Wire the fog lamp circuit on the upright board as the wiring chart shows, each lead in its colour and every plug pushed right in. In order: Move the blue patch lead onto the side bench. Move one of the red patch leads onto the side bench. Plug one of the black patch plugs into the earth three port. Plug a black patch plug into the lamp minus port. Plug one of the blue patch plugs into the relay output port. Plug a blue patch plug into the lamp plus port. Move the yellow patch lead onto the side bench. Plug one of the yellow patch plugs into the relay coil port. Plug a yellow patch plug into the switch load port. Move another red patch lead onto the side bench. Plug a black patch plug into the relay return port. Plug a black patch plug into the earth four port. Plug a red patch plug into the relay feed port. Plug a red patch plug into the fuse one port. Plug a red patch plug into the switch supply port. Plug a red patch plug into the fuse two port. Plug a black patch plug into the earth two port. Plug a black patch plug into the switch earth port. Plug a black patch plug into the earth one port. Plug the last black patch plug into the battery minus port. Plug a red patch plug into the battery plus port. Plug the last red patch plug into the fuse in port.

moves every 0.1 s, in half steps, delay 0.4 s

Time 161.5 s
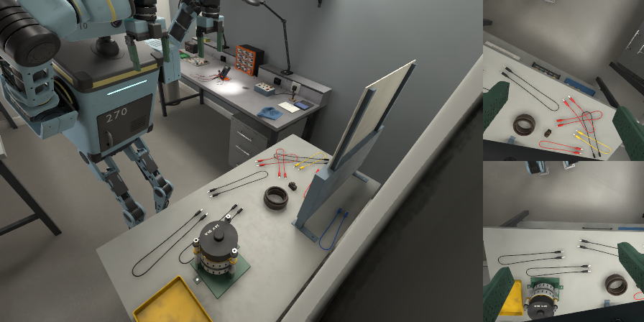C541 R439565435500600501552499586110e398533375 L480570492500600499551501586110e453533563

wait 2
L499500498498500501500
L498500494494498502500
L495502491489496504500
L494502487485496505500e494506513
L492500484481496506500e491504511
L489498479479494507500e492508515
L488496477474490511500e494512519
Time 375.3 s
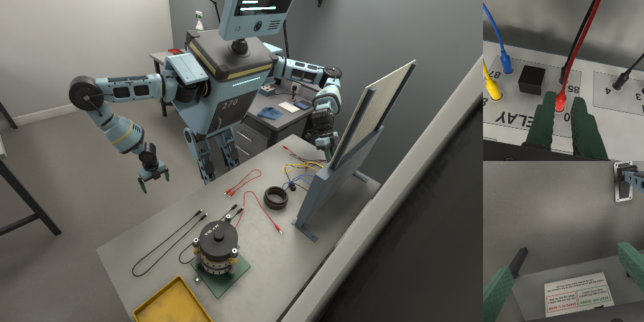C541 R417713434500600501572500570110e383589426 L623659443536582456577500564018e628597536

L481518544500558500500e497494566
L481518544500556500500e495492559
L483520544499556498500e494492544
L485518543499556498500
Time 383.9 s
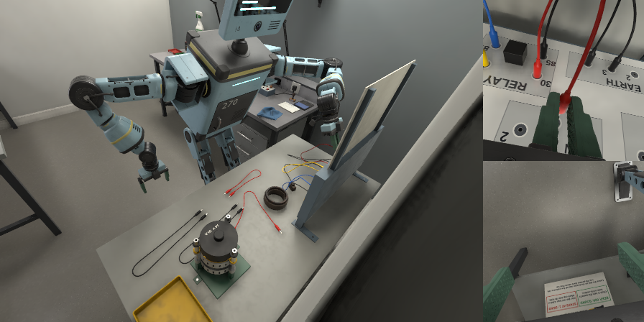C541 R417713434500600501572500570110e383589426 L629647450539583461571499570010e630589545

L508500493
L506500494
hold
hold
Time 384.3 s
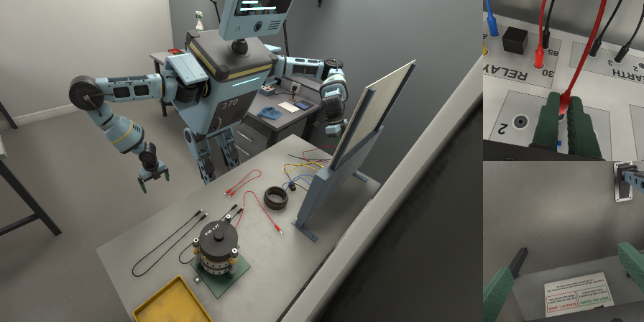C541 R417713434500600501572500570110e383589426 L633647446539584461571499570010e629589542

hold
L507502496497500499500
L508502493
L506500494
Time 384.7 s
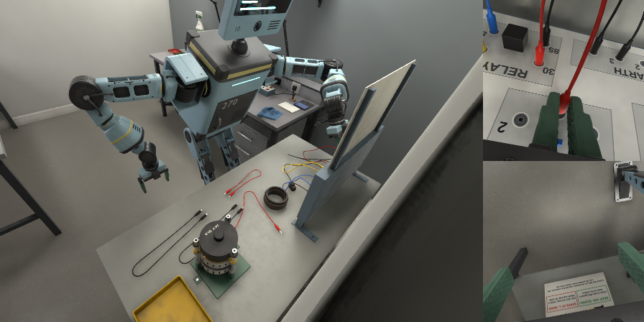C541 R417713434500600501572500570110e383589426 L633646445539584461571499570010e629590541

hold
hold
L509500490
L516500484
L523500480
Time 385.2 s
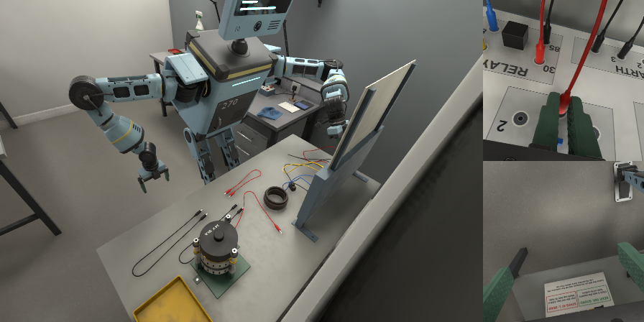C541 R417713434500600501572500570110e383589426 L634647445539583461571500570010e629590541

L526502476
L521500480
L520500483
L515500489
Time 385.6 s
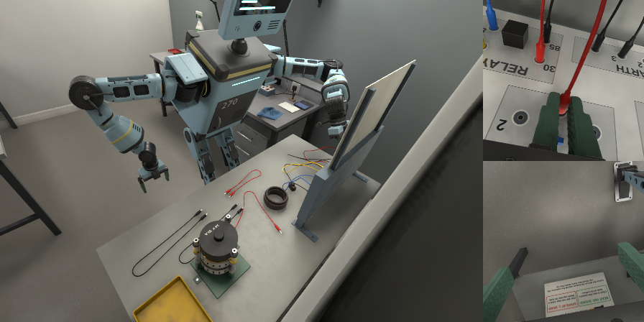C541 R417713435500600500572500570110e383589426 L635646444538584461571500570010e629590540

L508500493e500494506
L507500496
hold
hold
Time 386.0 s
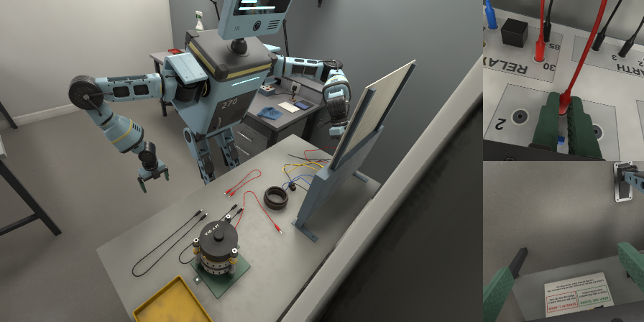C541 R416713435500600500572500570110e383589426 L635647443537585462571499570011e629590539

hold
R501498497 L502500499500500500500
hold
hold
hold
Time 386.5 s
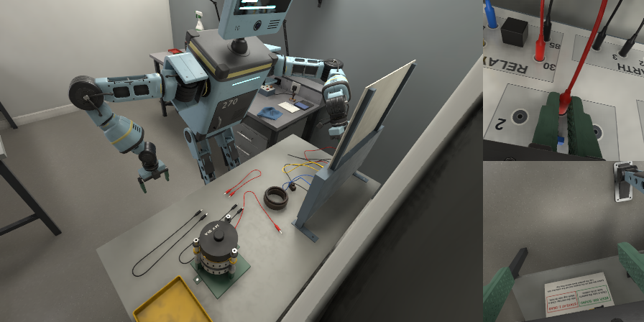C541 R417713435500600501572500570110e383589426 L635647443538584461571500570011e629589540

L502502499500500500510
L502502499500500500507
hold
hold
L495490504499500498500
